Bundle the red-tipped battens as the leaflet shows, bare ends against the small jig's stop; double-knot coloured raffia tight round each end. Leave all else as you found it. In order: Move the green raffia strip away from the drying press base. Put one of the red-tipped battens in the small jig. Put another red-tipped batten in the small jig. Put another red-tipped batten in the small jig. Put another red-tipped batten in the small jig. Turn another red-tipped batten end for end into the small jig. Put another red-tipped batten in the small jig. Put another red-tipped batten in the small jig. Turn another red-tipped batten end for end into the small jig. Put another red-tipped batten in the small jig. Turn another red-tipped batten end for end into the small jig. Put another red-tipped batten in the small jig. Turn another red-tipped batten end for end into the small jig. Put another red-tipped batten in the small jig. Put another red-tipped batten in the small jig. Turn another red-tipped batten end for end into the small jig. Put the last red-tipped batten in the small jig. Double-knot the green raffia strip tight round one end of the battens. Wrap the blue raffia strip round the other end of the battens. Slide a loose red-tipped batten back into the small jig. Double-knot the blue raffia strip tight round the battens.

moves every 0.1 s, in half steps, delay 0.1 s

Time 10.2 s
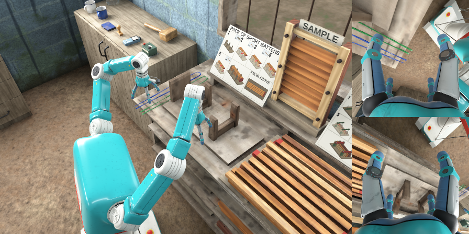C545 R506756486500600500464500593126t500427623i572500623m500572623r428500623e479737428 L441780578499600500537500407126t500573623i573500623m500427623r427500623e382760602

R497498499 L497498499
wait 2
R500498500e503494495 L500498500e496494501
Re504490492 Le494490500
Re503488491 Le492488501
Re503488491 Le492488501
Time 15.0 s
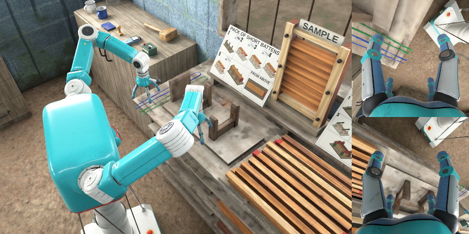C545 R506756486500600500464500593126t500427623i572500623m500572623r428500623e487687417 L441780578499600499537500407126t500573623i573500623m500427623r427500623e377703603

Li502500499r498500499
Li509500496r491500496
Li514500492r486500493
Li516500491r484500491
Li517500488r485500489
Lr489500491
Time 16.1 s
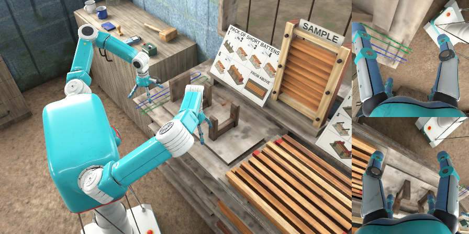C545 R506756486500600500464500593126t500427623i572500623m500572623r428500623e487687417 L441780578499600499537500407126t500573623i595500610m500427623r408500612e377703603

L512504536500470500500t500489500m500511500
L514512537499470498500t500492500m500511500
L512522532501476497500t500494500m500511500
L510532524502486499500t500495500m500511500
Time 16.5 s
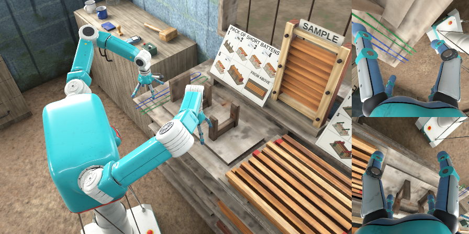C545 R506756486500600500464500593126t500427623i572500623m500572623r428500623e487687417 L444781585500600500555500416104t500559624i594500610m500441623r408500612e377704603

L507540517500494500500t500495500m500511500
L508544512500498500500t500494499m500511497
L508544512t500493499m500511494e523508501
L507544510t500492500m500512491
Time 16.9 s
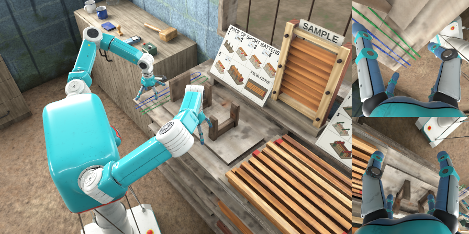C545 R506756486500600500464500593126t500427623i572500623m500572623r428500623e487687417 L446790590500600500561500420084t500552623i594500610m500455623r408500612e381707604

L506544511t500492499m500513490
L506544513t500492497m500512493
L507540510t500491493m500511496
L505536509t500489491m500510499
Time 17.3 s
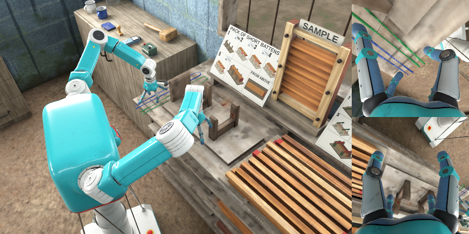C545 R506756486500600500464500593126t500427623i572500623m500572623r428500623e487687417 L448801592500600500560500420059t500542622i594500610m500470612r408500612e387710604

L502524506t500488491m500511499
Lt500490495m500505500
L500498500t500493498m500505500
Lt500495499m500503500
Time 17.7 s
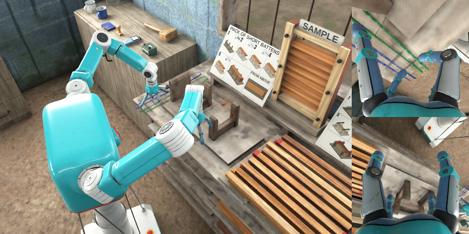C545 R506756486500600500464500593126t500427623i572500623m500572623r428500623e487687417 L448807594500600500560500420034t500528612i594500610m500481611r408500612e389713604

Lt500495499
Lt500494500
L497496499t500494500
L497494499t500495500
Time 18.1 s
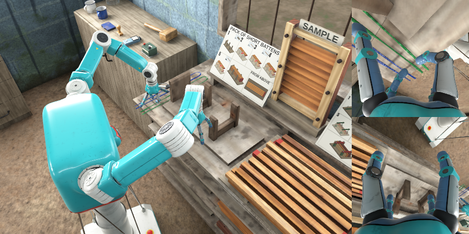C545 R506756486500600500464500593126t500427623i572500623m500572623r428500623e487687417 L449807594500600500560500420025t500522611i594500610m500484611r408500612e389713604

L497494499t500500499m500501500
Lt500497497i501500499m500507496r497500497
Lt500499500i502500498m500501500r496500497
Lt500496498i500500499m500506496r497500498
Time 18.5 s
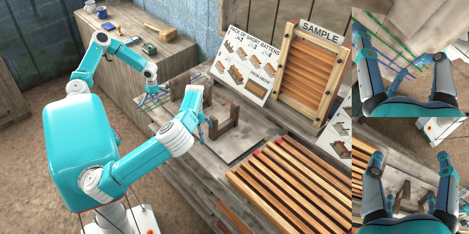C545 R506756486500600500464500593126t500427623i572500623m500572623r428500623e487687417 L448806594500600500560500420020t500518611i595500610m500484611r408500612e389712604

L498506501t500499502i502500499m500497502r496500497
L498536501i503500497
L498558501i503500497
L500552500
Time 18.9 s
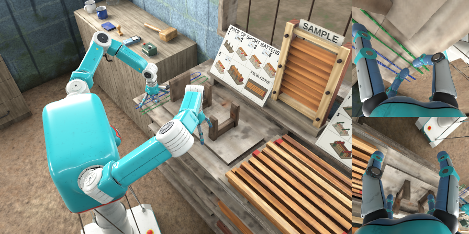C545 R506756486500600500464500593126t500427623i572500623m500572623r428500623e487687417 L448810594500600500560500420016t500516611i594500610m500487610r405500610e390714605

L499536498r498500498
L497522499
L498516501
L498512501
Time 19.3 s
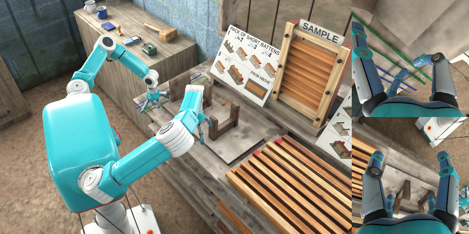C545 R506756486500600500464500593126t500427623i572500623m500572623r428500623e487687417 L448819594500600500561500420018t500516612i596500608m500485611r405500610e394719605

L497506499
hold
hold
L500498500
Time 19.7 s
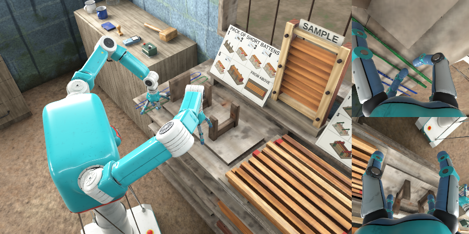C545 R506756486500600500464500593126t500427623i572500623m500572623r428500623e487687417 L448821594500600500560500420018t500516612i596500608m500485611r405500610e394720605

hold
Lt500494500m500505500r499500499
hold
Lm500505500
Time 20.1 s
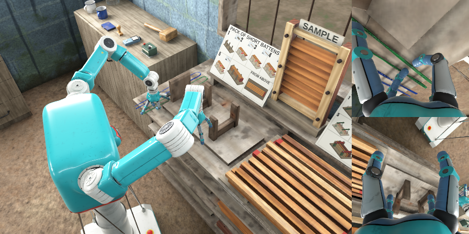C545 R506756486500600500464500593126t500427623i572500623m500572623r428500623e487687417 L448821594500600500560500420013t500513612i596500608m500486611r405500610e394720605

Lt500495500m500505500
Lt500495500m500505500
Lt500495500m500505500
Lt500495499m500506499
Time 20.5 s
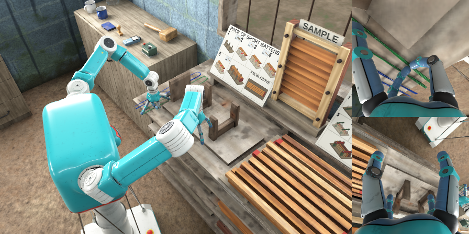C545 R506756486500600500464500593126t500427623i572500623m500572623r428500623e487687417 L448821594500600500560500420003t500508612i596500608m500491612r406500610e394720605

Lt500498498i499500501m500503498
Lt500496497i496500503m500506496r501500501
Lt500497498i495500504m500504497r502500502
Li495500504r503500502
hold
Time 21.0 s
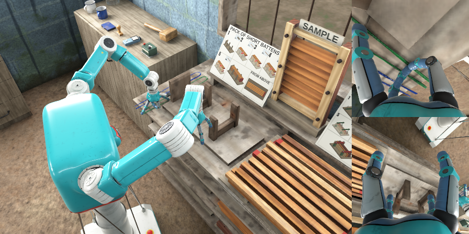C545 R506756486500600500464500593126t500427623i572500623m500572623r428500623e487687417 L448821594500600500560500420000t500504611i593500611m500495611r406500611e394720605

Li497500503
Li496500503r504500503
Lt500498498i496500503r504500503
Li498500501r504500503
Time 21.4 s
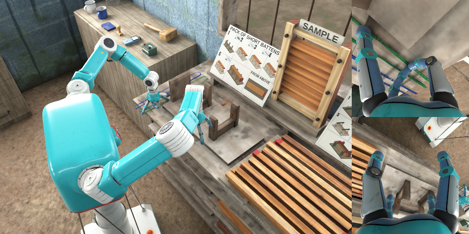C545 R506756486500600500464500593126t500427623i572500623m500572623r428500623e487687417 L448821594500600500560500420000t500504611i589500614m500495611r410500614e394720605

Lt500496497i497500502m500506496r504500503
Li495500503r504500503
Li494500504r504500503
Lr502500501
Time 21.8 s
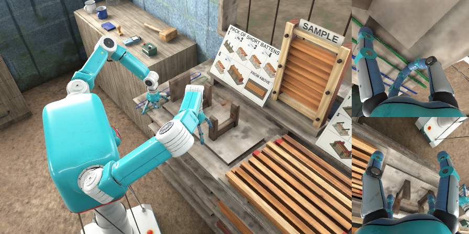C545 R506756486500600500464500593126t500427623i572500623m500572623r428500623e487687417 L448821594500600500560500420000t500504611i588500615m500495611r414500617e394720605

Li494500503
L497496499i495500503
L497488499i494500503r502500501
L497478499i495500503r503500502
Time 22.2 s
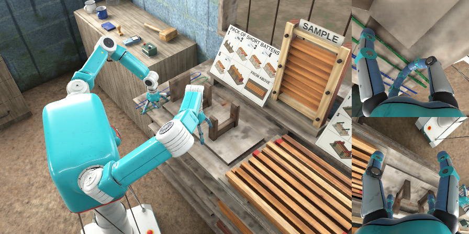C545 R506756486500600500464500593126t500427623i572500623m500572623r428500623e487687417 L448821594500600500560500420000t500504611i585500617m500495611r417500618e394720605

L497466499i496500503e493478498
L497456499r502500501
L500444500i498500501
L499444498i499500500
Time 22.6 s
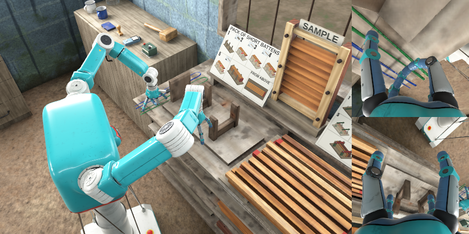C545 R506756486500600500464500593126t500427623i572500623m500572623r428500623e487687417 L448813594500600500560500420000t500504611i580500620m500495611r420500620e392716604

L497466499t500498499i502500498m500503498r499500499
Li505500497r497500498
Lt500499499i505500497r496500497
Li504500498r496500497
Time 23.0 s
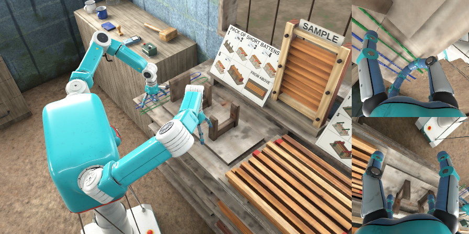C545 R506756486500600500464500593126t500427623i572500623m500572623r428500623e487687417 L448807594500600500560500420000t500504611i582500619m500494611r419500619e389713604

Li503500498m500502497r496500498
Lt500503499i505500497m500498499r495500497
Lt500509500i509500494m500492500r493500495
Lt500512501i509500493m500489501r491500493
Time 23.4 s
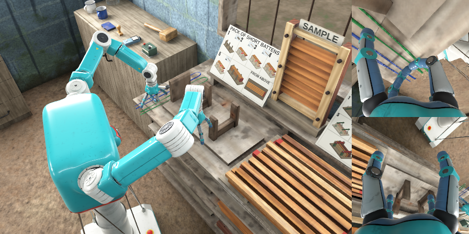C545 R506756486500600500464500593126t500427623i572500623m500572623r428500623e487687417 L448807594500600500560500420000t500506611i587500616m500493610r413500616e389713604

Lt500509501i508500494m500491501
hold
Lr497500498
hold
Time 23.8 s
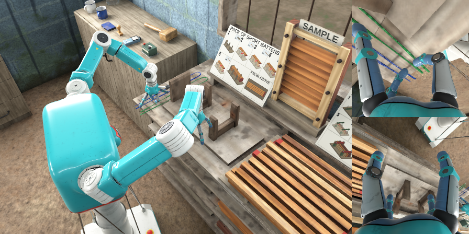C545 R506756486500600500464500593126t500427623i572500623m500572623r428500623e487687417 L448807594500600500560500420019t500516612i594500610m500484611r405500610e389713604

Lt500499500m500501500
Lm500501500
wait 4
L500524500
L501550502
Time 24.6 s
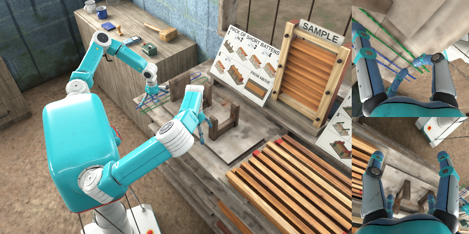C545 R506756486500600500464500593126t500427623i572500623m500572623r428500623e487687417 L448807594500600500560500420017t500515612i595500609m500485611r404500609e389713604

L499552503
L498538501
L498526501
L498516501
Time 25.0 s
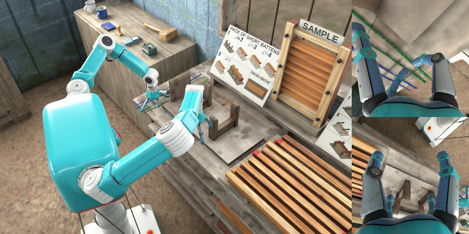C545 R506756486500600500464500593126t500427623i572500623m500572623r428500623e487687417 L448818594500600500560500420017t500515612i595500609m500485611r404500609e393718605

L498512501
L500508500
L499502498
hold
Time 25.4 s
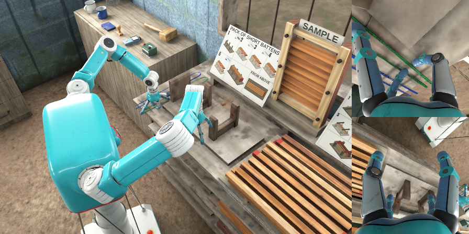C545 R506756486500600500464500593126t500427623i572500623m500572623r428500623e487687417 L448821594500600500560500420017t500515612i595500609m500485611r404500609e394720604

hold
hold
L498500501
L498502501
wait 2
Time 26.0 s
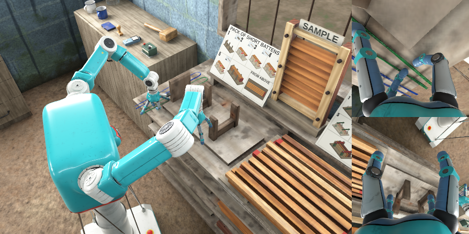C545 R506756486500600500464500593126t500427623i572500623m500572623r428500623e487687417 L448822594500600500561500420017t500515612i595500609m500485611r404500609e395720604

L499498498
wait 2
L498500501
L498502501
L497502499
Lt500501500
Lm500499500
Li501500499
Lt500497500m500504500
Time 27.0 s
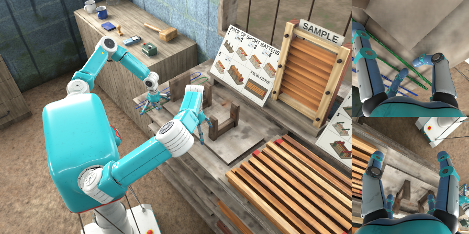C545 R506756486500600500464500593126t500427623i572500623m500572623r428500623e487687417 L448822594500600500561500420017t500515611i596500609m500485611r404500609e395721604

Lt500496501
hold
Lt500496500m500504500
Lt500496500m500504500
Lt500496500m500504500
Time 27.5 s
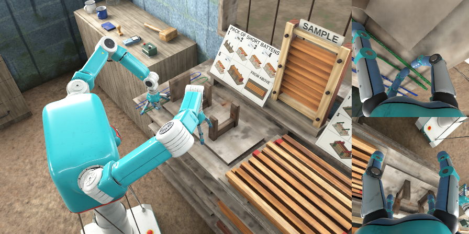C545 R506756486500600500464500593126t500427623i572500623m500572623r428500623e487687417 L449822594500600500561500420009t500511611i595500609m500489611r404500609e395721604

Lt500496501m500504501
Lt500496501m500504501
Lt500496501m500504501
Lt500495500m500505501
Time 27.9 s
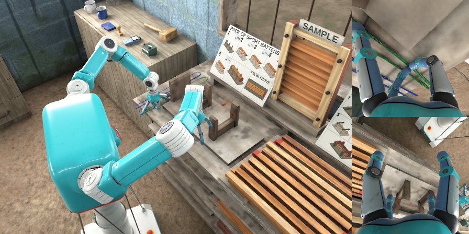C545 R506756486500600500464500593126t500427623i572500623m500572623r428500623e487687417 L449822594500600500561500420000t500506611i595500609m500493611r404500609e395721604

Lt500495500m500506502
Lt500498498m500503498
Lt500495496i499500500m500507495r501500501
Lt500493495i497500503m500509493r504500504
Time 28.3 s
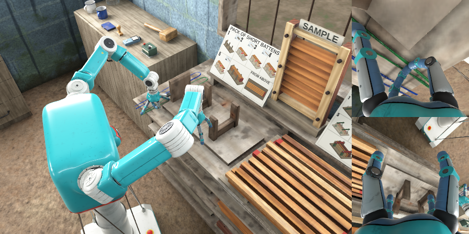C545 R506755486500600500464500593126t500427623i572500623m500572623r428500623e487687417 L449822594500600500561500420000t500505613i595500610m500494614r404500609e395720604

Li495500504r506500505
Li495500504r506500505
Li495500504r505500504
Li495500504m500509494r505500503
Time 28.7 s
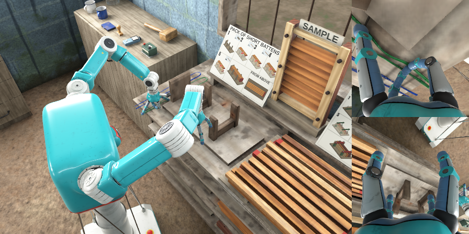C545 R506756486500600500464500593126t500427623i572500623m500572623r428500623e487687417 L449822594500600500560500420000t500504613i592500612m500494613r409500613e395721604

Lr503500502
Lr502500501
Lr504500503
hold
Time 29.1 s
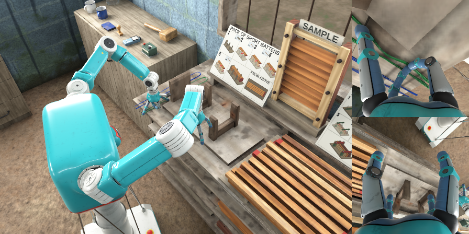C545 R506756486500600500464500593126t500427623i572500623m500572623r428500623e487687417 L449822594501600501561500420000t500504613i592500613m500494613r413500616e395721604

hold
Lr499500500
Lr497500498
hold
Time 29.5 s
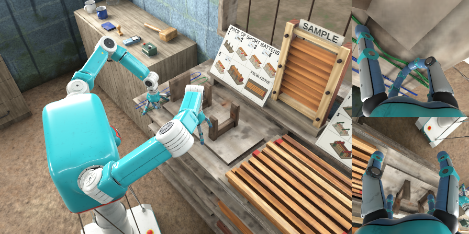C545 R506756486500600500464500593126t500427623i572500623m500572623r428500623e487687417 L449822594501600501561500420000t500504613i591500613m500494613r416500618e395721604

hold
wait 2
L496500501
L496492501
L498482501
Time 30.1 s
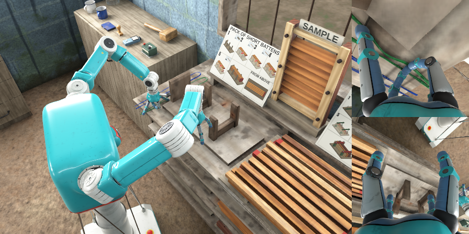C545 R506756486500600500464500593126t500427623i572500623m500572623r428500623e487687417 L449822594501600501560500420000t500504613i591500613m500494613r413500617e395720605

L497472499
L499462498i498500501
L499456498e489472497
L499448498
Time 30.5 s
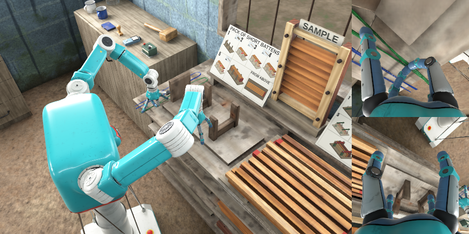C545 R506756486500600500464500593126t500427623i572500623m500572623r428500623e487687417 L448817594500600500560500420000t500504613i587500616m500494613r413500616e392718605

L497446499i497500502
L497464499i496500503
hold
Li499500501
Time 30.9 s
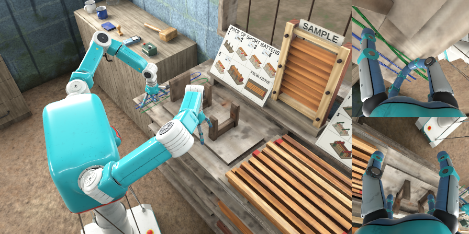C545 R506755486500600500464500593126t500427623i572500623m500572623r428500623e487687417 L448807594500600500561500420000t500504613i585500617m500494613r413500616e389713604

L500498500i502500498
Li503500498
L498490501
L503454510503500497500
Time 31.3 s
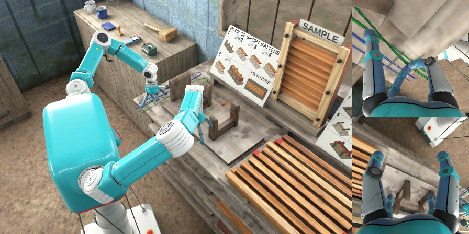C545 R506756486500600500464500593126t500427623i572500623m500572623r428500623e487687417 L448807594500600500560500420000t500504613i584500618m500494613r413500616e389713604

L507414517506500492500
L509396520507500489500
L507394521507500489500
L509396522508500491500e467468494
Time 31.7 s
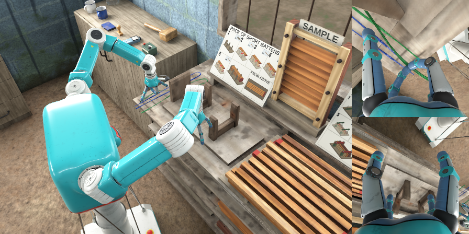C545 R506756486500600500464500593126t500427623i572500623m500572623r428500623e487687417 L450792597505600504560500420000t500504613i585500617m500494613r413500616e383708604

L511398522508500491500e475472493
L519400525509500489500e483476493
L526404529511500488500e493478492
L543412535512500486500
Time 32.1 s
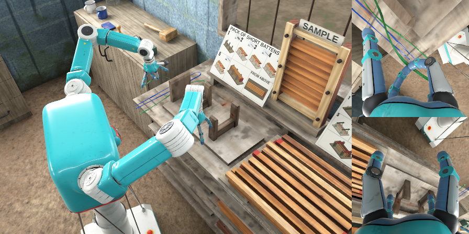C545 R506756486500600500464500593126t500427623i572500623m500572623r428500623e487687417 L453773602512599509560500420000t500504613i585500617m500494613r413500616e376702603

L557424539512500484500
L564430542513500483500
L567434544513500483500
L566434542513500483500
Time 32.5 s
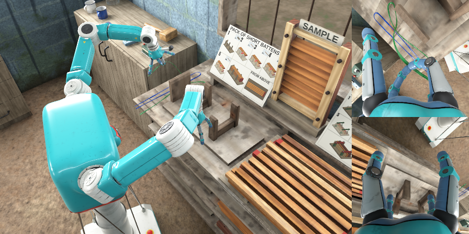C545 R506756486500600500464500593126t500427623i572500623m500572623r428500623e487687417 L466753611524595518560500420000t500504613i585500617m500494613r413500616e380698601

L566434542515500482500
L569434539515500482500
L572438529513500483500e552484479
L575452497510500486500
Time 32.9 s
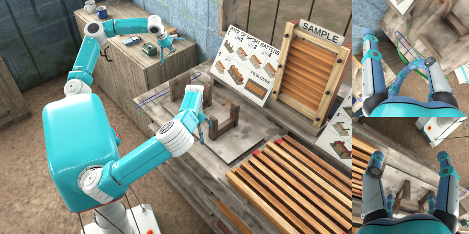C545 R506756486500600500464500593126t500427623i572500623m500572623r428500623e487687417 L481739621536589528560500420000t500504613i585500617m500494613r413500616e390696598

L576466461508500491500
L571482435
L565494420
L554504413498500501500
